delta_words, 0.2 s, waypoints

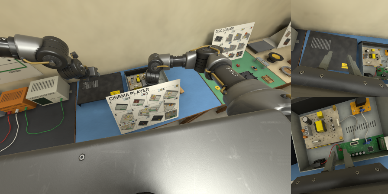R 20 622 436, -9 94 33, 96 -1 26, 24. L -322 467 409, -9 82 56, 99 0 16, 46. Base. Camera 701, 0 88 48, 100 0 0

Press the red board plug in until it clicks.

R down 1 L right 0 B500500500
